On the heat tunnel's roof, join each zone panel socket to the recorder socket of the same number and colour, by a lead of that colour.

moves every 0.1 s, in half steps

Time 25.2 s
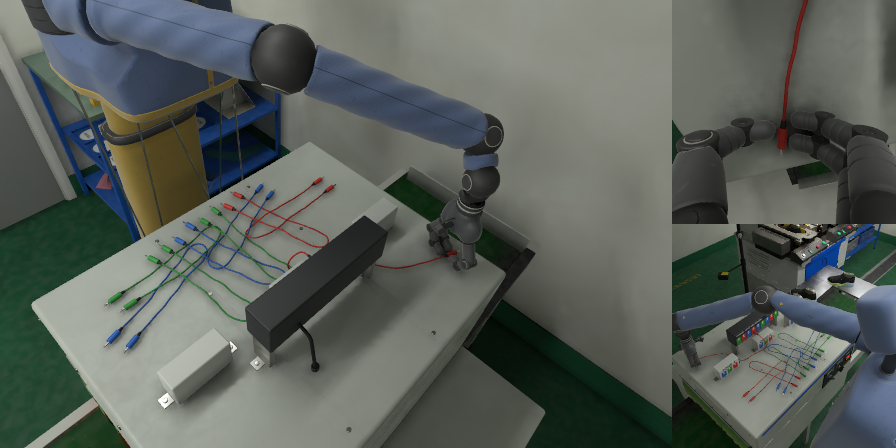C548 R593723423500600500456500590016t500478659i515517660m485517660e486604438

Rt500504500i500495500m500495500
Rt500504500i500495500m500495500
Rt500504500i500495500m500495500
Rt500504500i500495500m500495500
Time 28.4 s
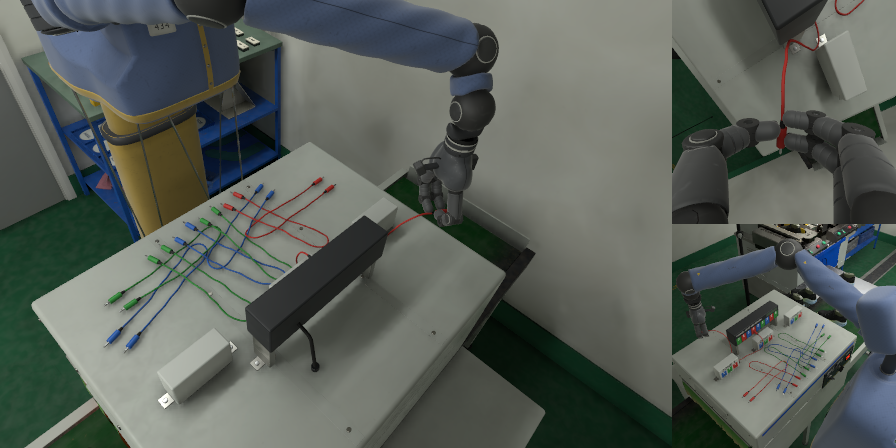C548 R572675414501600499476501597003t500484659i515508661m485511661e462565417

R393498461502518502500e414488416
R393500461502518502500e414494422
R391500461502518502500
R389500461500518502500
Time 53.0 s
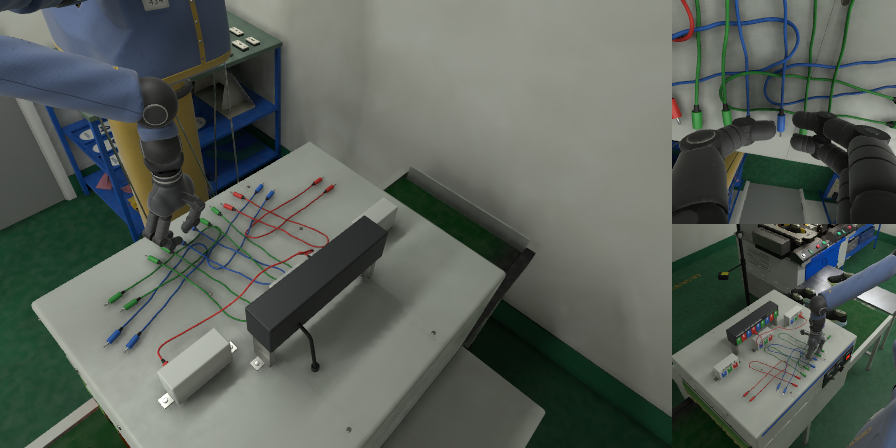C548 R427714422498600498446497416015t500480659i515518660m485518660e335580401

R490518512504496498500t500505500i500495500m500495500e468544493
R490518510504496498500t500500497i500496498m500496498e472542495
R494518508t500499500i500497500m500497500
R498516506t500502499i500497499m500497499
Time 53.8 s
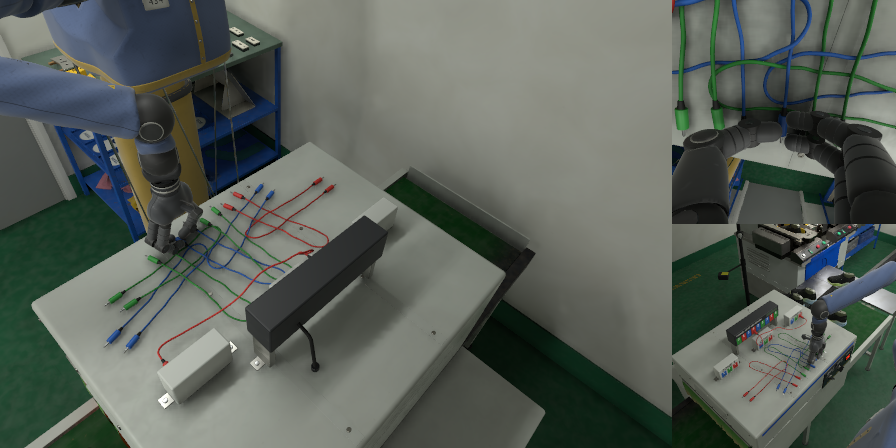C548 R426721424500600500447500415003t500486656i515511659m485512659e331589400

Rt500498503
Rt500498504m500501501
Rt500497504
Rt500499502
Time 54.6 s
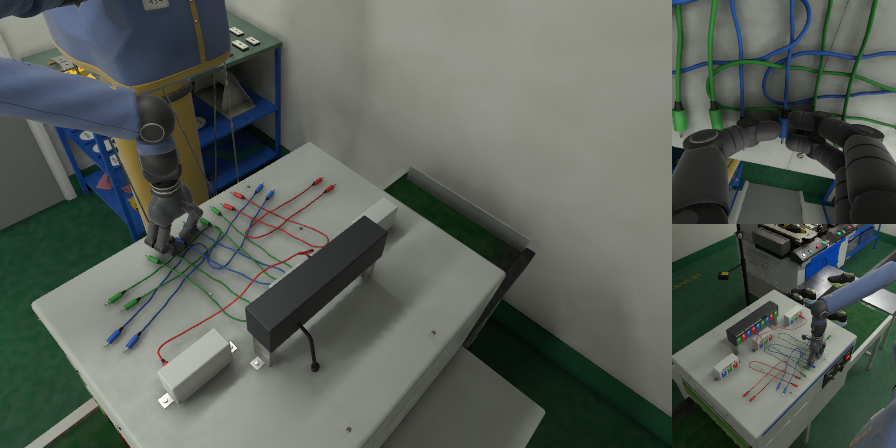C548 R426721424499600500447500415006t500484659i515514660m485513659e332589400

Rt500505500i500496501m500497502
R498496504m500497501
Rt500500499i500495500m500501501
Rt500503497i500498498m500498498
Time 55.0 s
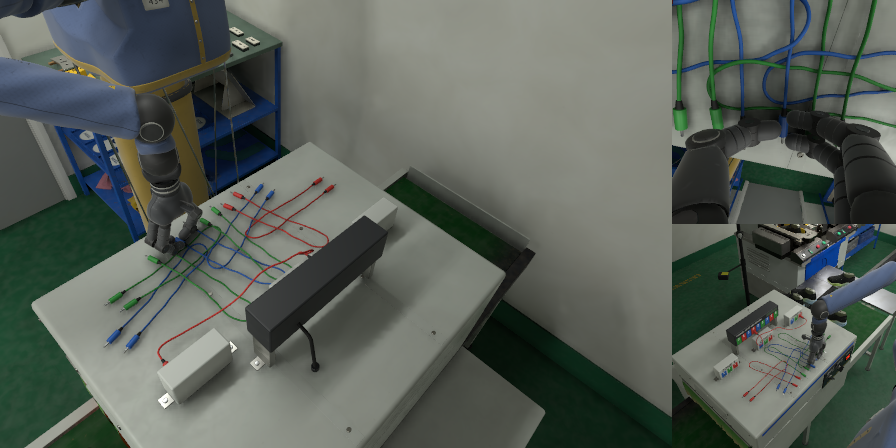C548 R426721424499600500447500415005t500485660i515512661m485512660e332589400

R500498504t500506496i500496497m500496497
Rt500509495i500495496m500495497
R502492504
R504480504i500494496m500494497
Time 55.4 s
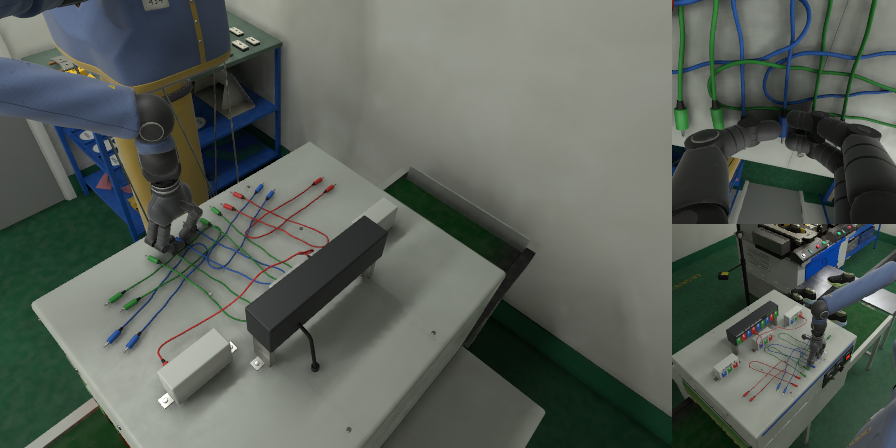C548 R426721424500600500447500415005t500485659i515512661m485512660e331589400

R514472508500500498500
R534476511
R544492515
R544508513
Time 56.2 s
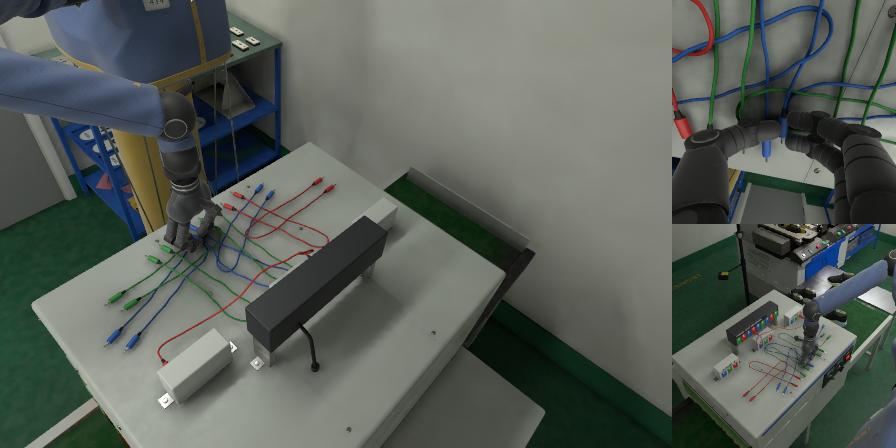C548 R436721426500600500447500415005t500485660i515512660m485512659e342588399

hold
hold
hold
hold
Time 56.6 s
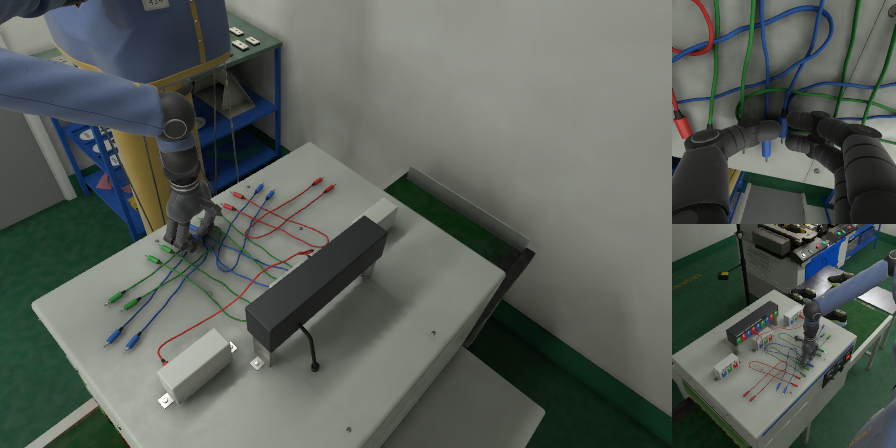C548 R436721426500600500447500415005t500485659i515512660m485512659e342588399

R500500504t500505497i500496498m500497499
R500496504t500501500i500499500m500499500
R498484504t500499500i500501500m500501500
R494472504t500497500i500503500m500503500
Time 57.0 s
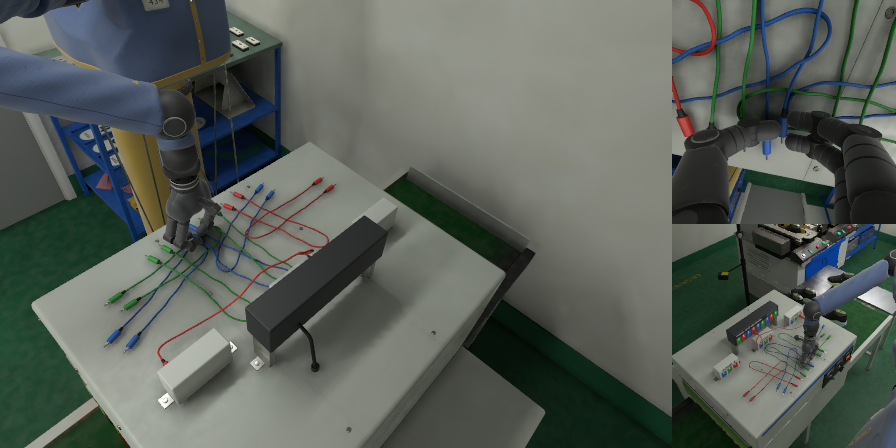C548 R436719426500600500447500415006t500485660i515513660m485512659e342587399

R488462502t500495500i500504500m500505500
R480462501t500493500i500507500m500507500
R480470501t500487500i500514500m500514501
R486480502t500489499
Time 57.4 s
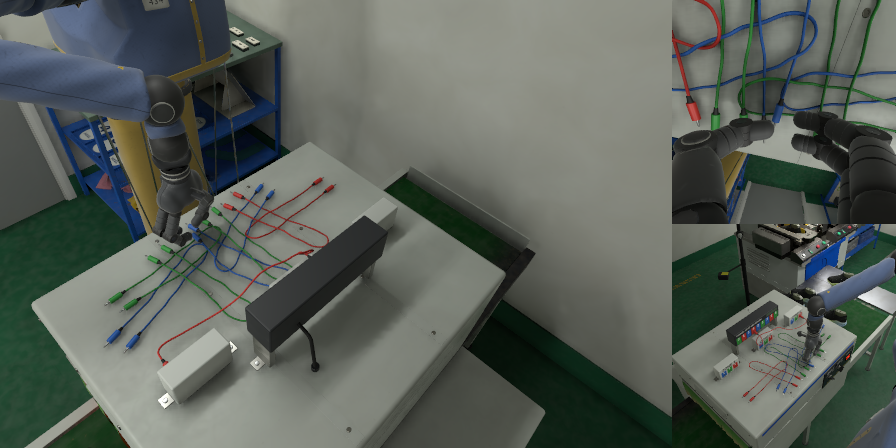C548 R432713426501600500447501415027t500474660i515523660m485523660e336585400

R494490502500500502500t500493499
R498494502
hold
hold
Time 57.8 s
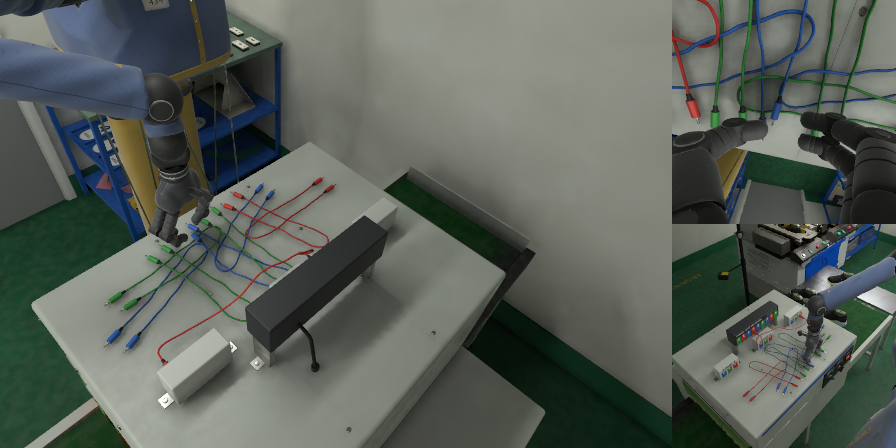C548 R432712425500600500447500415037t500470659i515528660m485529660e335584400

hold
hold
hold
R506502502496508496500t500507500i500496500m500495500
R514510502494516492500i500495500
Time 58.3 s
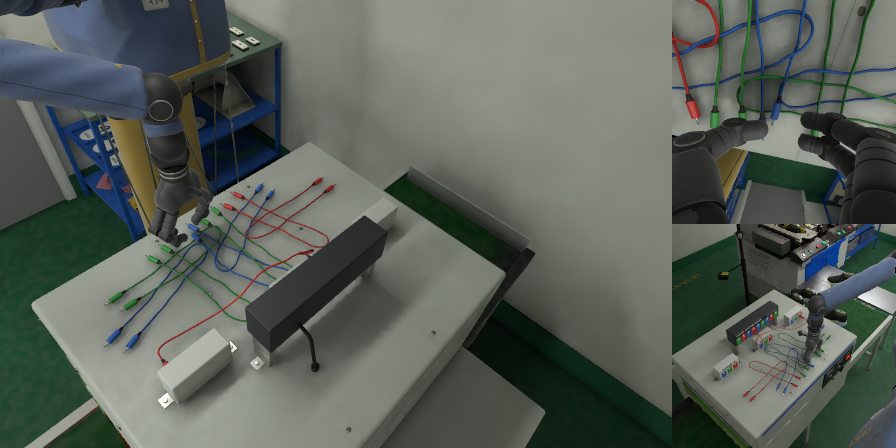C548 R432712425501600499446500416035t500471659i515528660m485528660e335585400

R518518502494522492500t500506500i500495500m500495500e500514496
R518522502494522492500t500503500i500495500m500495500e506514496
R516526504494518492500i500495500m500495500
R512526504494514492500t500502500i500495500m500495500
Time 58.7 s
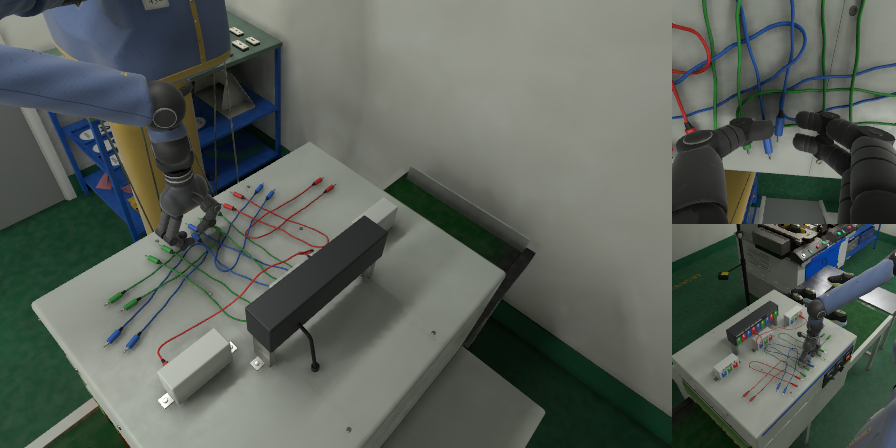C548 R435717425505600495435500424023t500477659i515522660m485522660e337587399

R508520502496508494500t500503500i500495500m500495500
R502516502498504498500t500504500i500495500m500495500
R500510504t500504500i500495500m500495500
R500504504t500504500i500495500m500495500
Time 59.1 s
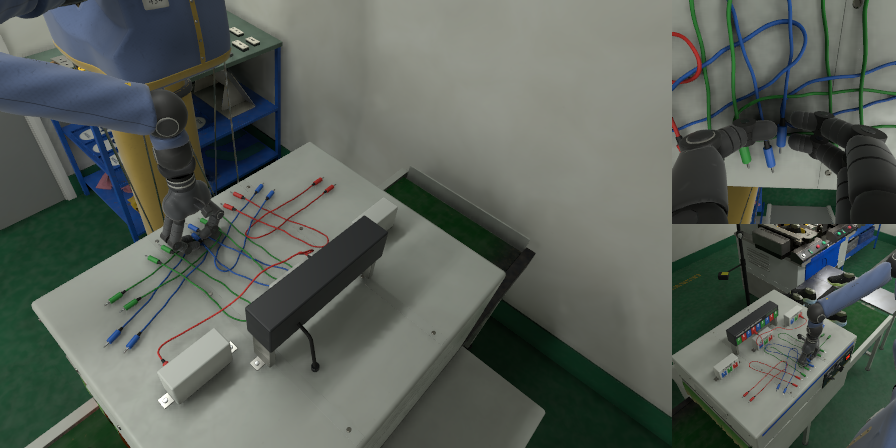C548 R437722425507599493431500428012t500481659i515516660m485515660e338590399

R500500504t500504500i500495500m500495500
Rt500504500i500495500m500495500
Rt500499500i500495500m500499500
Rt500504497i500497498m500496498
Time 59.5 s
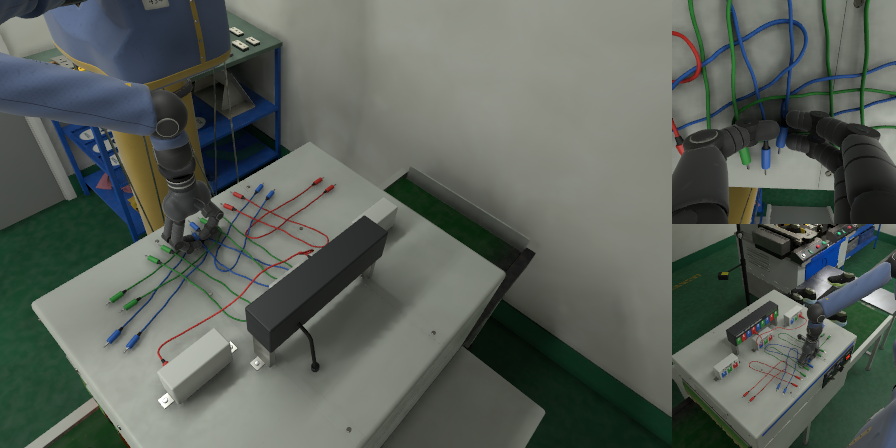C548 R437722425508599493431500428006t500483660i515511661m485513661e338590399

Rt500512492i500491494m500490494
Rt500519488i500486491m500484491
Rt500520487i500485490m500483490
Rt500519488i500485491
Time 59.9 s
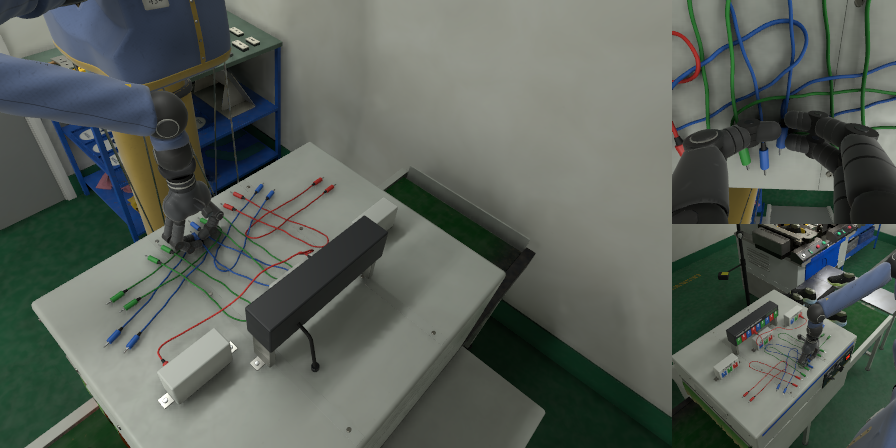C548 R437722425507599493431500428003t500485658i515510660m485511660e338590399

hold
hold
R502478504i500484491m500483491
R506458502498506500500
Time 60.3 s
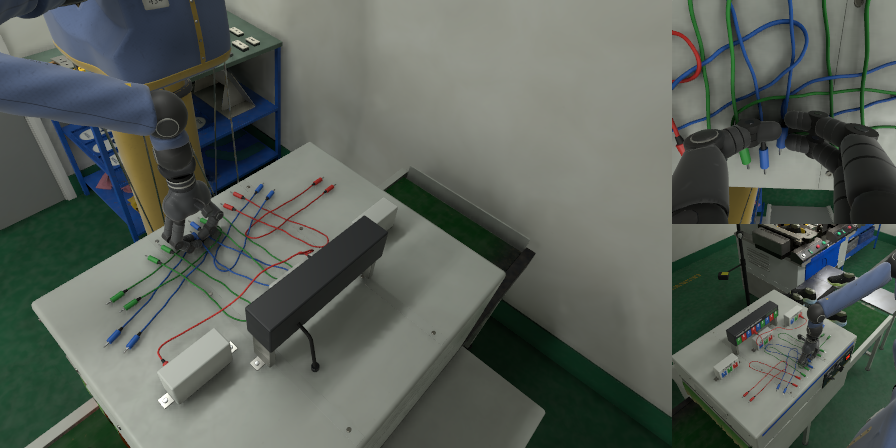C548 R437721425508599493431500428003t500486658i515510660m485511660e338590399

R522438497498530502500e520464505
R540428491498556504500e554454507
R558432486498578508500e582456506
R564446486498590508500e598468507
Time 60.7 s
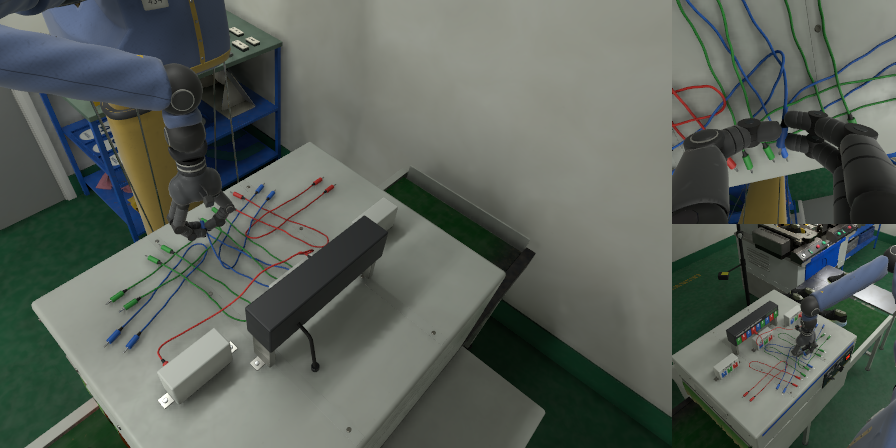C548 R444708422502599490410497457002t500485658i515509660m485511660e348581400

R562462486500592510500e598466511
R558466484500592508500e592456518
R554468485502594508500e582468518
R550470487502594508500e573466520
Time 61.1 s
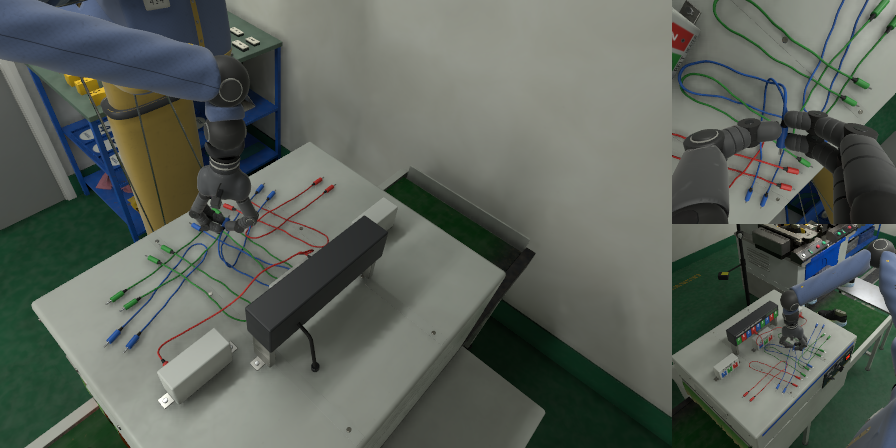C548 R456701419489599494403491522002t500485658i515509660m485511660e367573403

R550474485504594506500e558482514
R552474483504594504500e542502507
R550480483506592504500t500516490i500487492m500485492e534504505
R548480481508592504500t500514492i500489494m500487493e524504503
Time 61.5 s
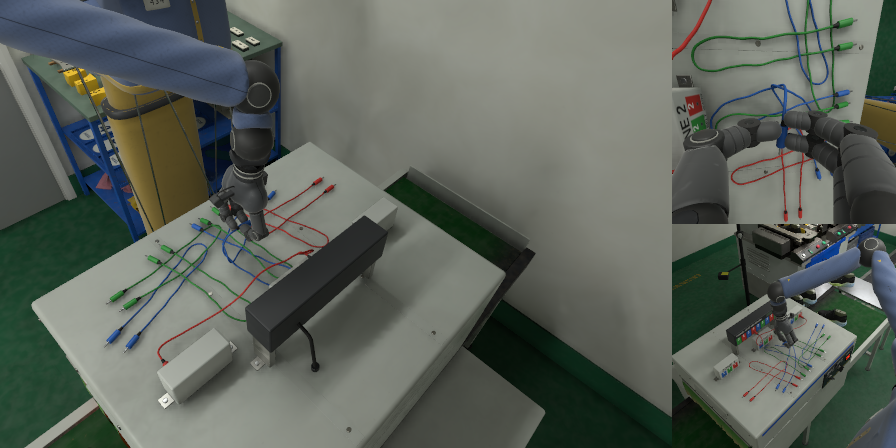C548 R466696415485599507439485578002t500485658i515509660m485511660e377570406

R552478481508594502500t500512493i500490495m500489494e510518496
R551484479508594500500t500510495i500492496m500491496e496540486
R551488475506592498500t500508496i500494497m500492497e486550482
R553494469506594496500t500506497i500496498m500494497e479556481
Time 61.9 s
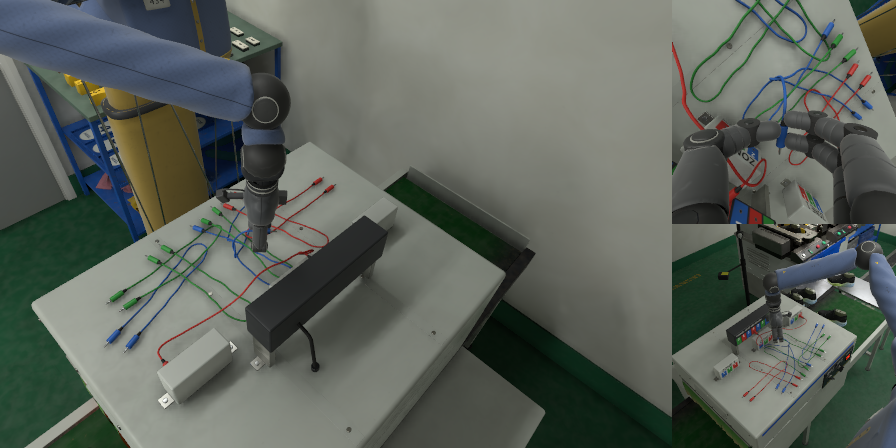C548 R478693410494598521502480598003t500485659i515509660m485512661e378575404

R553506463506592494500t500504498i500497499m500495498e479560481
R553516457506586494500e482560482
R551522457504564494500e498554488
R545522461502540496500e518540496
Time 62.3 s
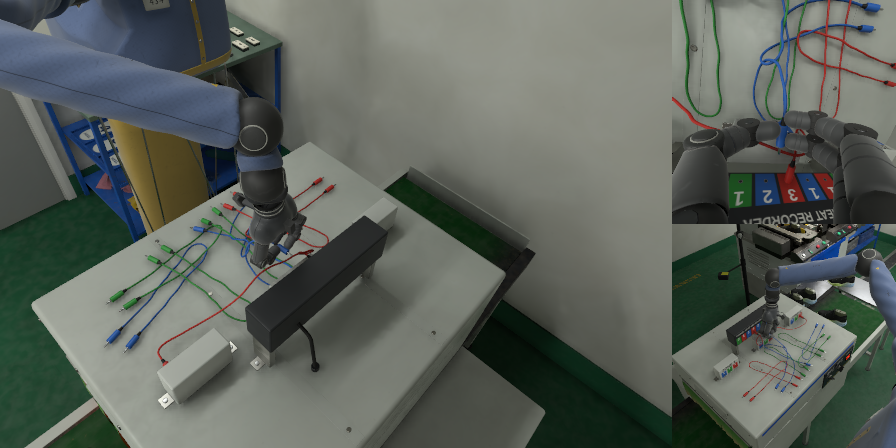C548 R490696401510597524555475579004t500484659i515510661m485512661e375586401

R535514471500518498500
R524506483498506498500
R512500494
R504498498498500498500
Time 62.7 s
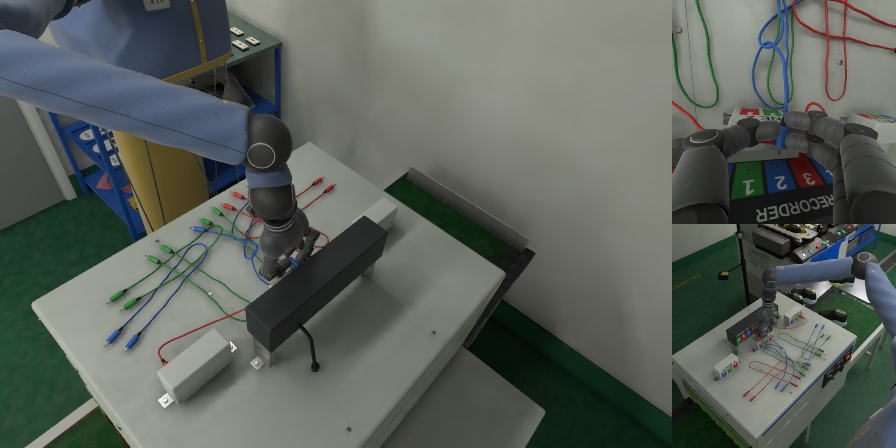C548 R495699396513596523562474574004t500484659i515510661m485512661e378589401

hold
hold
hold
hold
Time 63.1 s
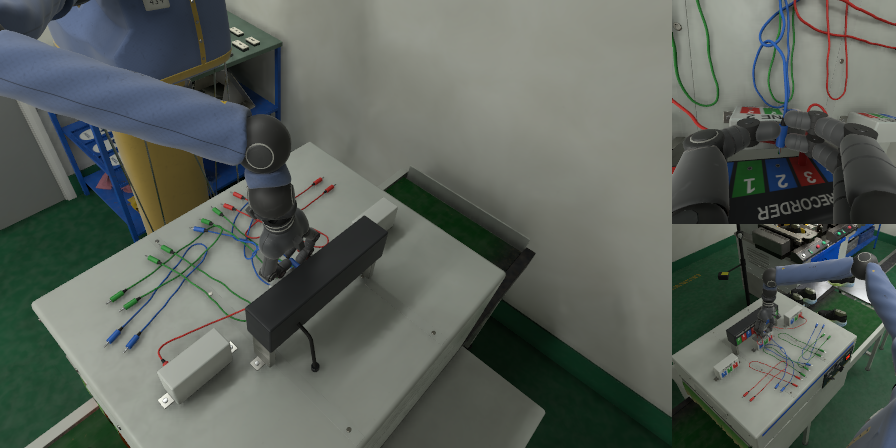C548 R495699395514596523562474574004t500484659i515510661m485512661e378589401

hold
hold
hold
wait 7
R500496502500500502500
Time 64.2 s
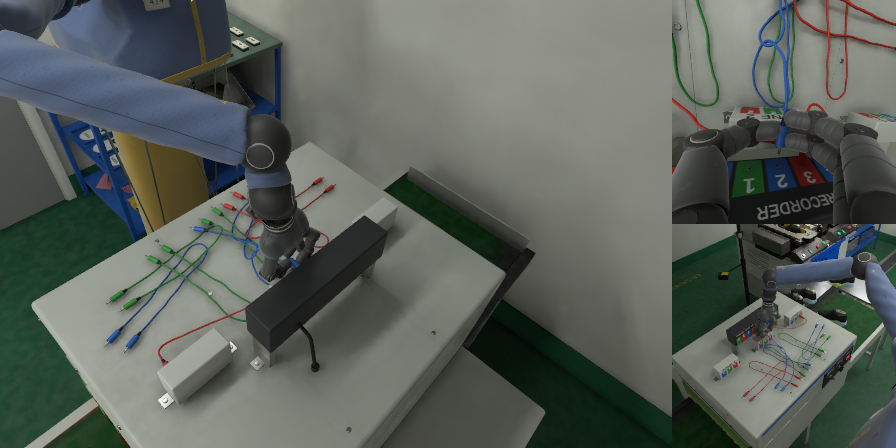C548 R495699395514596523562474574004t500484659i515510661m485512661e378589401

R504496498502498502500
R508494496502496504500
R508494494502496504500
R508492496
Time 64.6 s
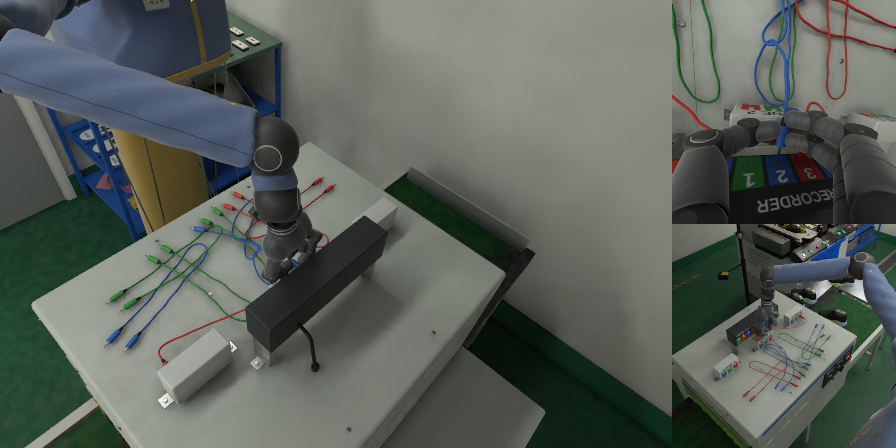C548 R496698394511596524560474575004t500484659i515510661m485512661e382588402

R508494496
R508496496500500500500
R510498496
R510498496
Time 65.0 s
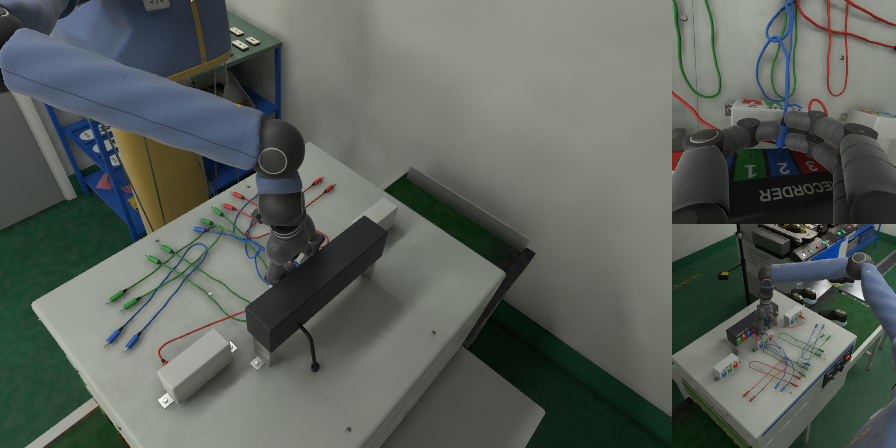C548 R498698392511596525560474575004t500484659i515510661m485511661e385588403

R508498498
R506498498
hold
hold
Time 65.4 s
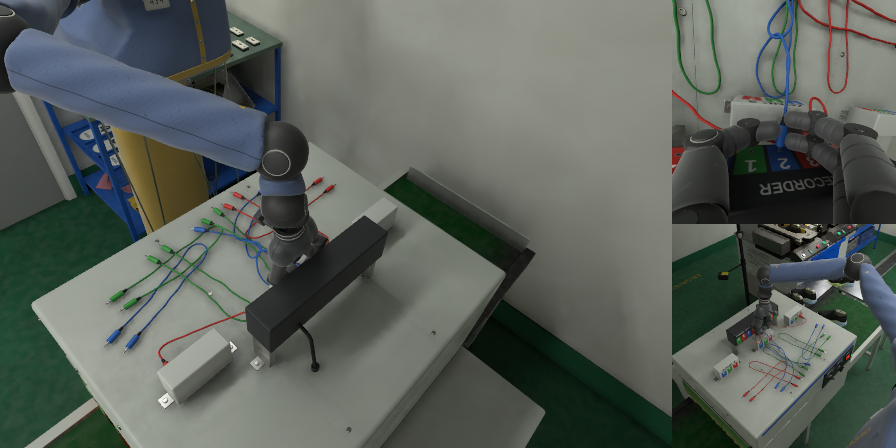C548 R499698391511596525560474575004t500484659i515509661m485512661e386589403

hold
hold
R504498500
R508498498500498502500
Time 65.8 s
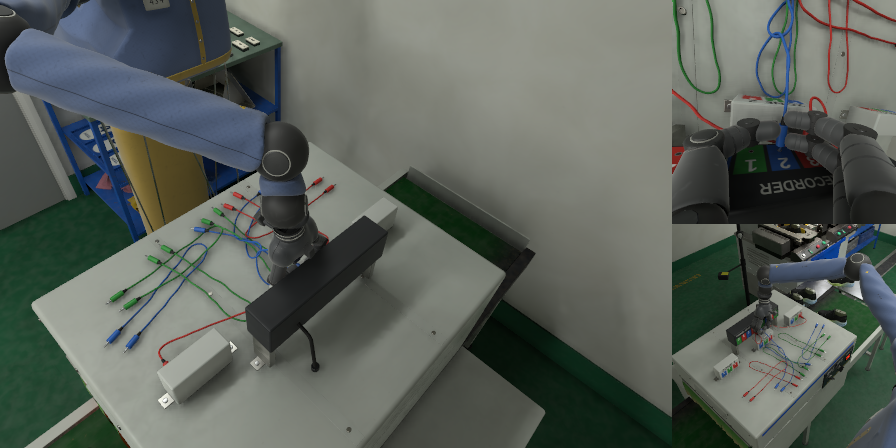C548 R499698391511596525560474575004t500484659i515509661m485512661e386589403

R510498496
R510498496
R508498496
R508498496
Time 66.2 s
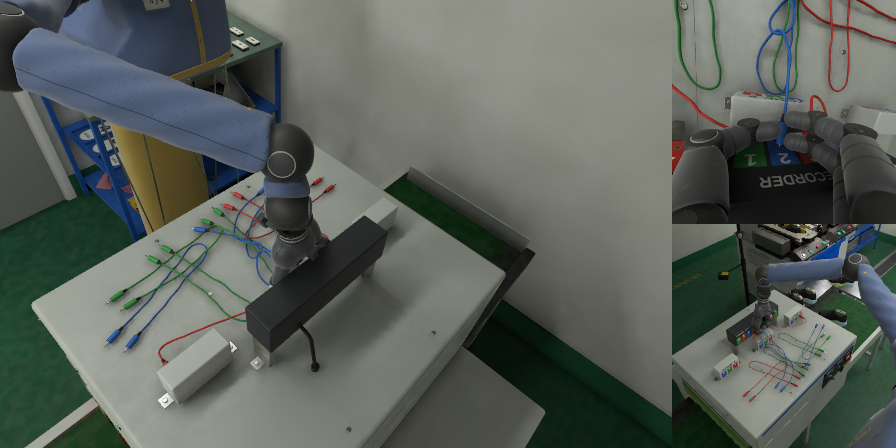C548 R500698390510596525559474576003t500484659i515510661m485511661e389589404

R510498494t500506497i500496497m500495497
R512498492
R514498492
Rt500507496i500494496m500494497
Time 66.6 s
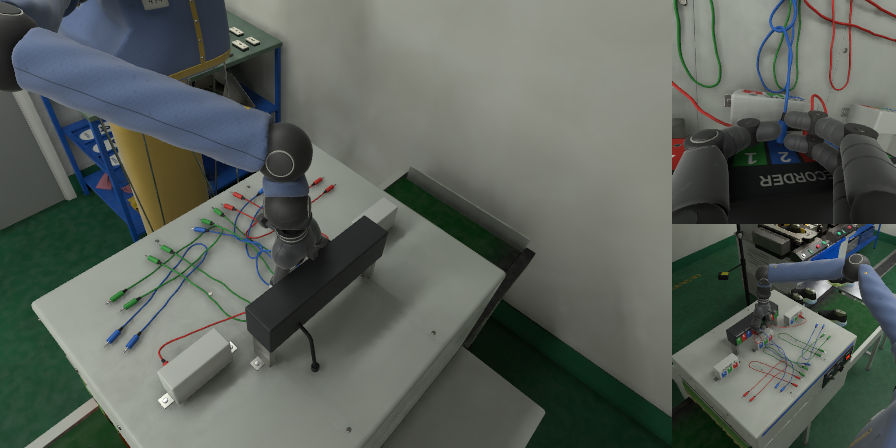C548 R501698390511596524559474577003t500485659i515510661m485511661e389589404

R510498494
R506498498
R504498500t500509495i500493496m500493496
hold
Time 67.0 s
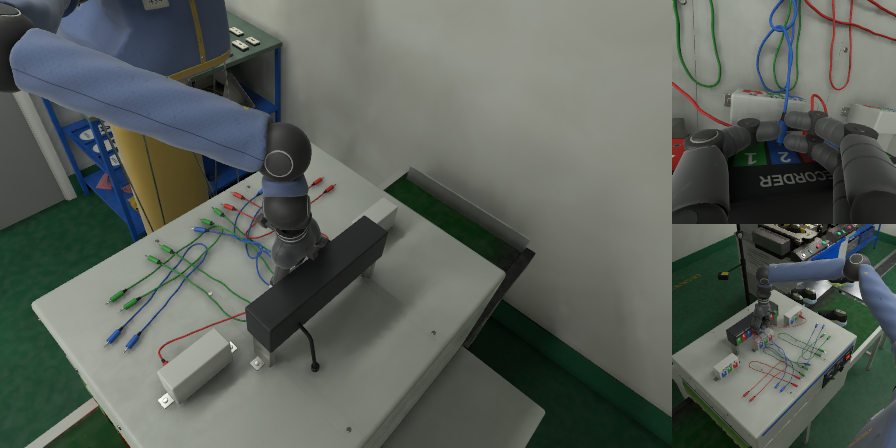C548 R501698390512596524559474577003t500485659i515510661m485511660e388589404

R502498502
Rt500510494i500492495m500492496
R502498502
hold
Rt500511494i500491495m500491496
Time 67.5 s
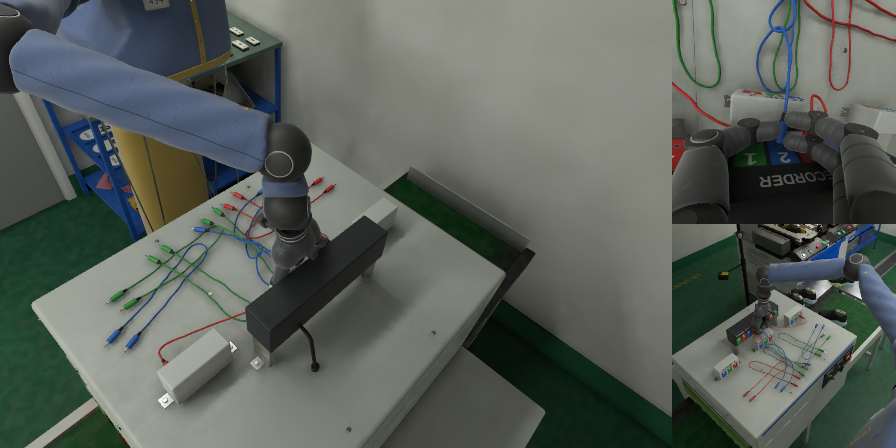C548 R500698390512596524559474576003t500485659i515510661m485510660e388589404

Rt500512493i500490495m500491495
R502498502
hold
Rt500513492i500489494m500489495
R504498500502504502500
R506498500500506502500t500514491i500488493m500489494
R508498496
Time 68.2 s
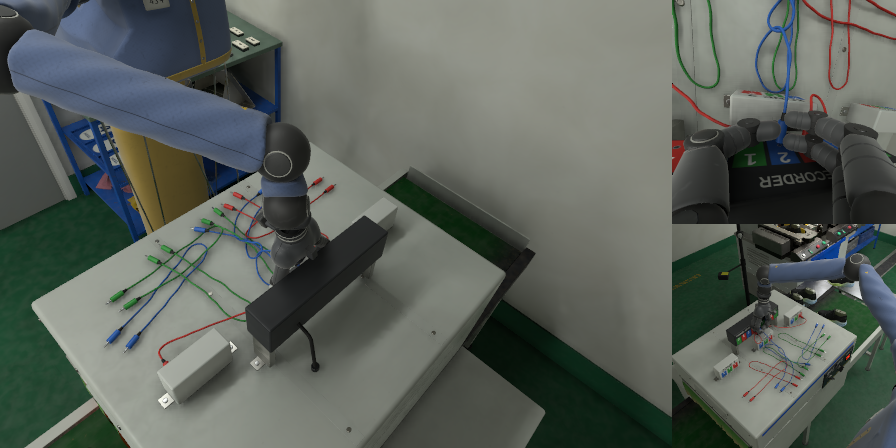C548 R501698390512596524560474576003t500485660i515510661m485510660e387589403

R510498494t500516490m500488493
R514498492
R516498488i500487493m500487493
R518498486502504502500t500517489i500486492
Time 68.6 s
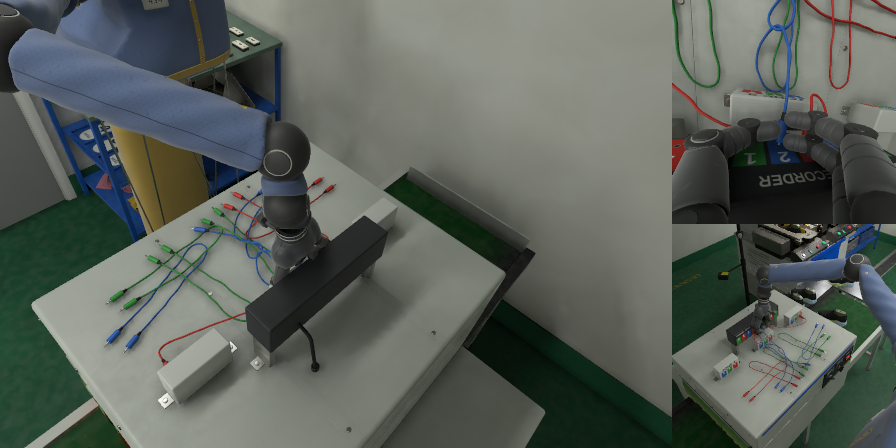C548 R501698390512596523560474576003t500485660i515510661m485510660e388589404

R520498483
R522498481t500518488i500485491m500486491
hold
R504500500500500500500
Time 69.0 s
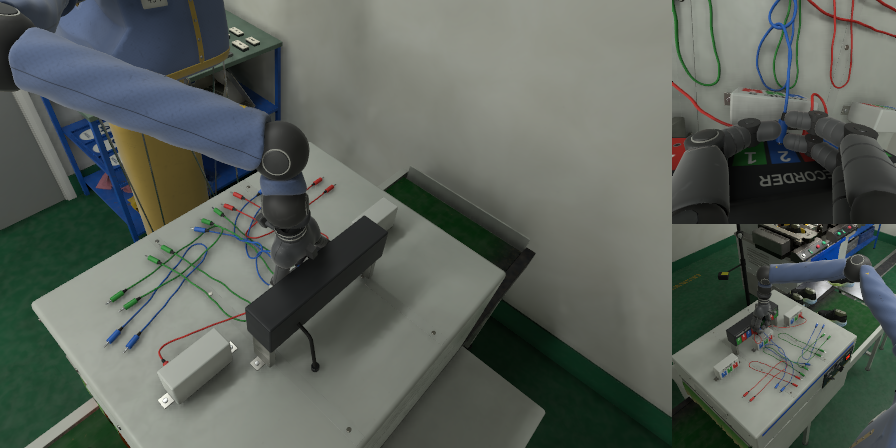C548 R501698390513597522559474576003t500485660i515510661m485510661e389590404

Rt500519488i500484491m500485491
hold
Rt500520487i500483490m500484491
hold
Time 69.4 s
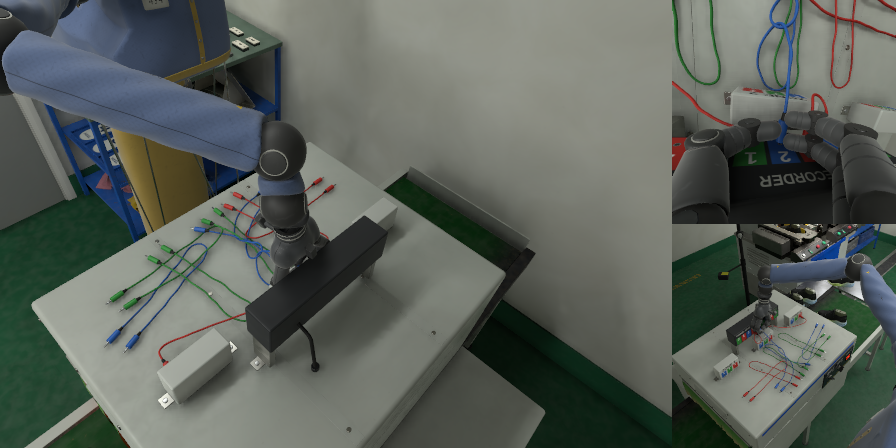C548 R501698390514597522558474577002t500485660i515510661m485510660e386590403

hold
R506500502t500521485i500482489m500483489
R504500502
hold
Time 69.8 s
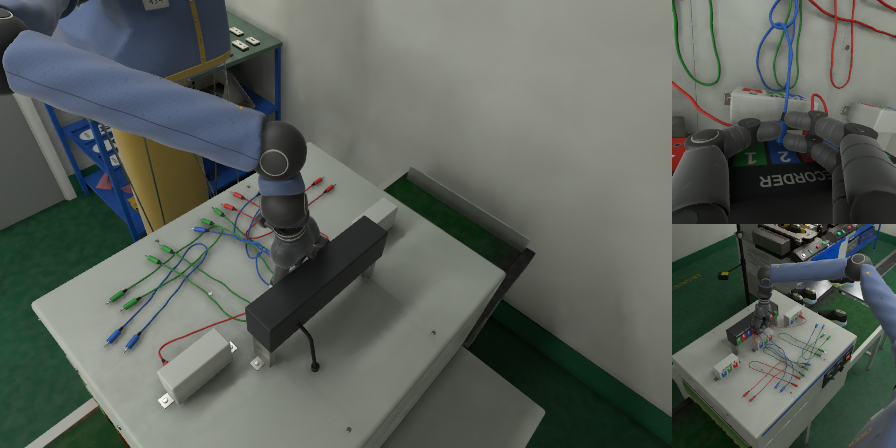C548 R501698390514597522559474577002t500485660i515510661m485510660e386590403

hold
hold
hold
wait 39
R502500504t500519487i500484490m500485491
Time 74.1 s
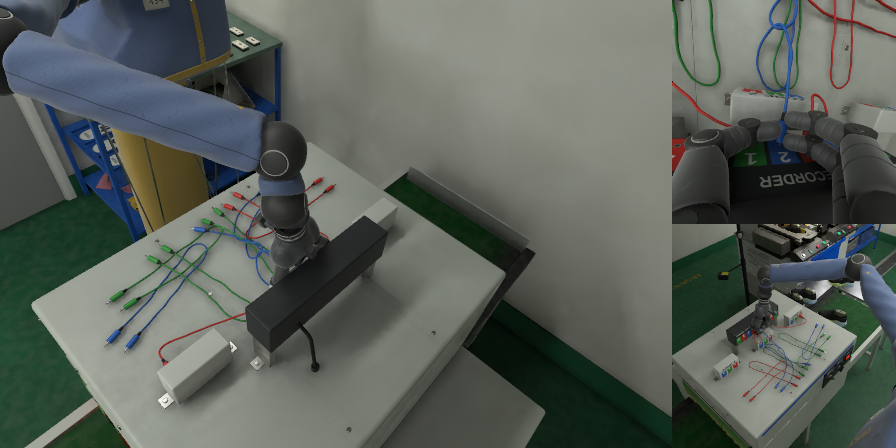C548 R501698390514597522559474577002t500485660i515510661m485510660e386590403

R500500506t500510493i500493495m500494495
R498500508t500500498i500504498m500504499
Rt500496499i500508499m500508499
R498500508500504500500t500495500i500508500m500508501
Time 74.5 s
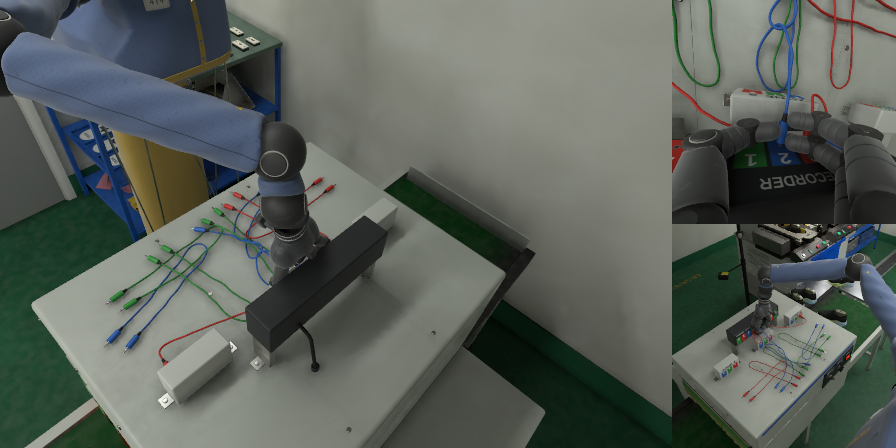C548 R501698390514596523559474576008t500483658i515515659m485513659e385590403

R498500510498506500500t500495500m500508501
R496502510498510500500i500502500m500507501
R496502512498510498500t500499500m500506502
R496504510498508498500t500501500
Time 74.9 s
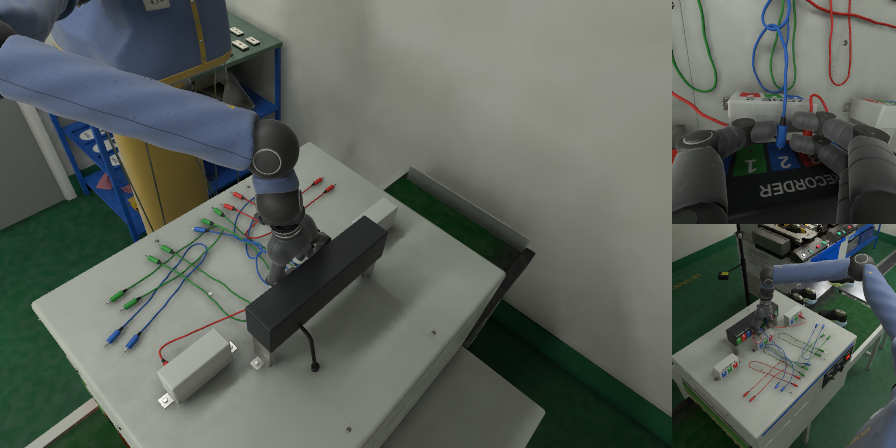C548 R500699391516597520564474572016t500480658i515518660m485518659e382591402

R498502510498506498500m500504503
R498502508
hold
Rm500503503
hold
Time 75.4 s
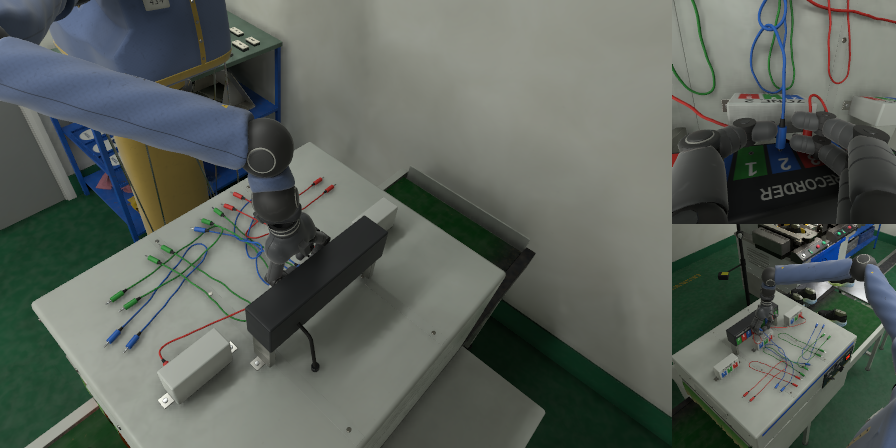C548 R500699391518596519565474571015t500481658i515518660m485519659e379591401

Rt500504500i500496500m500499502
Rt500505500i500495500m500497501
Rt500501500m500496500
Rt500498500i500495500m500496500
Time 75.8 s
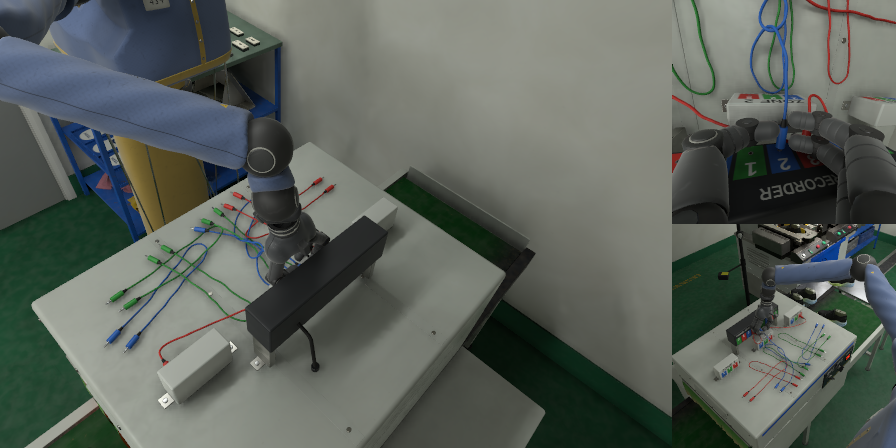C548 R500698391518596519565473571010t500483659i515514660m485517660e379591401

Ri500495500m500495500
Ri500495500
Ri500495500m500496501
Ri500495500m500496500
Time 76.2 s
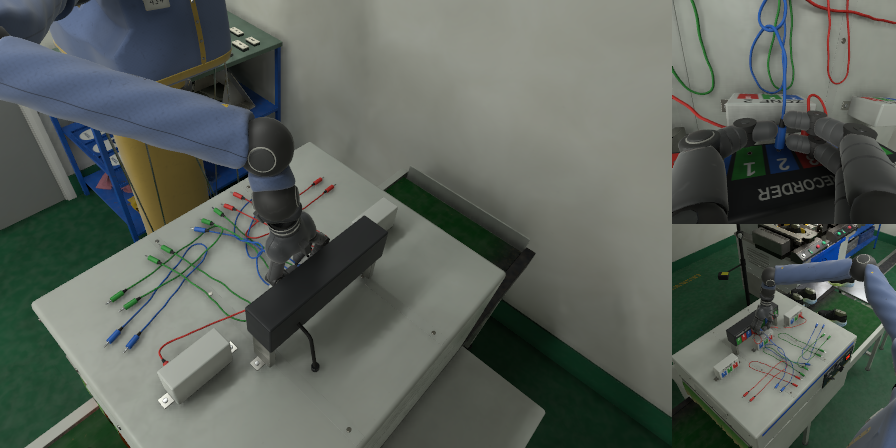C548 R500698392518596519565474571007t500481659i515508660m485513660e379591401

Ri500498500m500495500
Rt500505499i500498499m500498499
Ri500498498m500498499
Rt500505498
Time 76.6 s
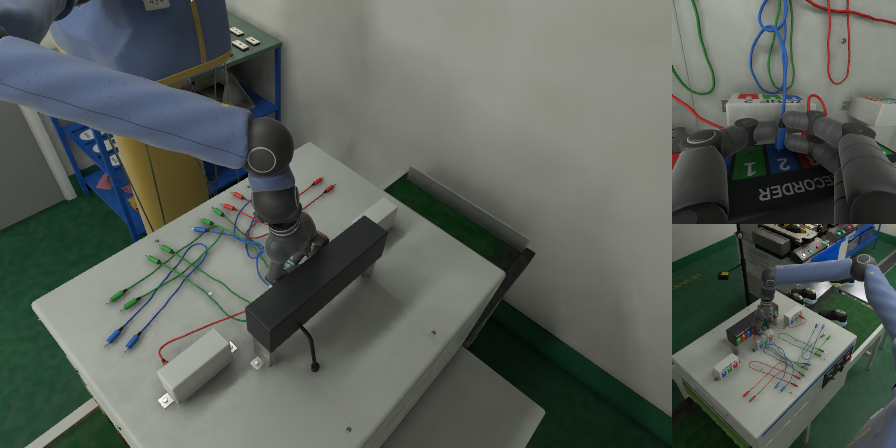C548 R500699392518596519565474571005t500482659i515508660m485512659e379591401

Rt500504498i500497498
hold
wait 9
R500496504500500500500
hold
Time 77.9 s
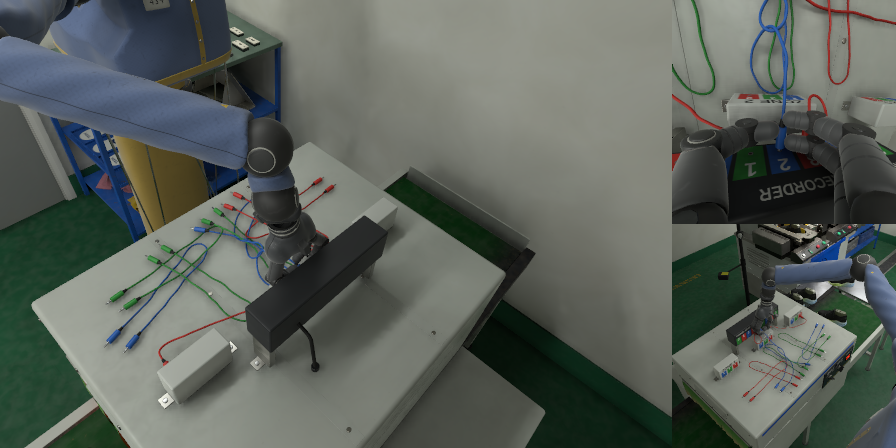C548 R500698392518596520565473571004t500483659i515508660m485511659e379591401

hold
hold
R500496504
hold
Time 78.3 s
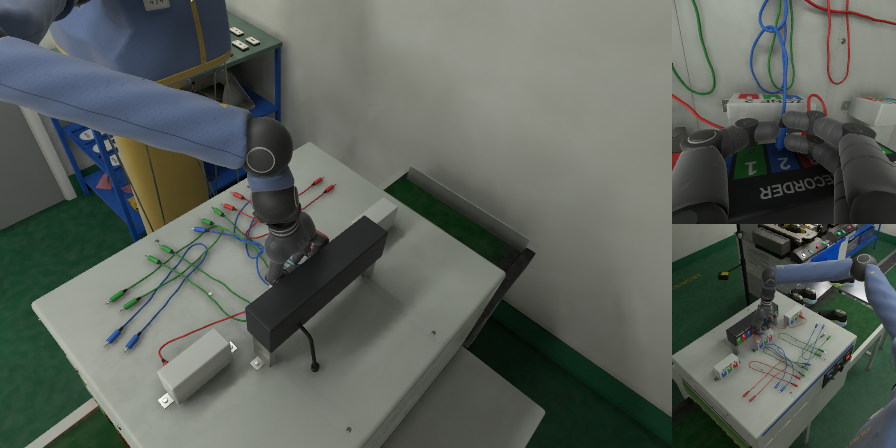C548 R500698391518596520565473571004t500483658i515508660m485511659e379591401

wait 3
Rt500503499i500498499
Rt500501499i500503499m500502500
Rt500499500i500508500m500505501
Rt500498500i500510500m500506501
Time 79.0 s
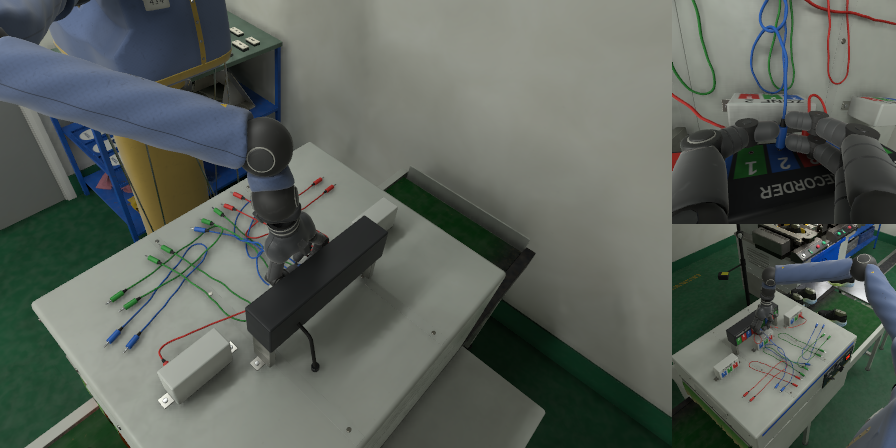C548 R500698391518596520565473571008t500483658i515512660m485513659e379591401

Rt500497501m500506501
Rt500498500m500505501
Rm500505501
hold
R500500504
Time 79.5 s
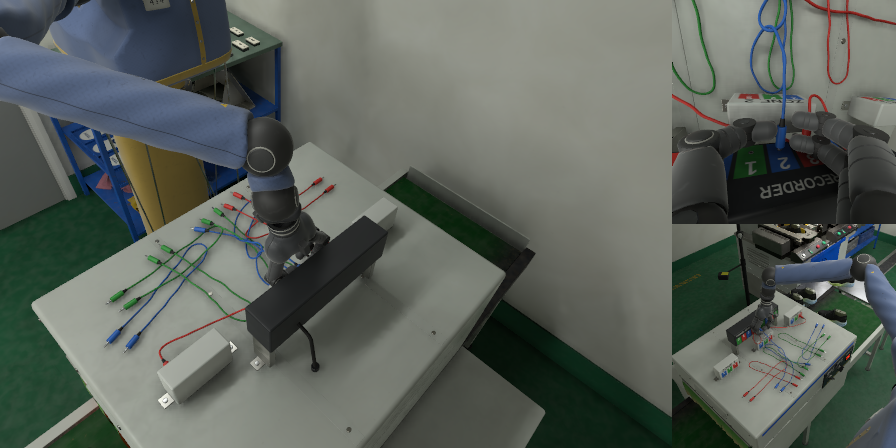C548 R500698391518596520565473571015t500480658i515518660m485518660e379591401

R498506504
R498508506498500502500
Rm500501501
R500506506m500501502
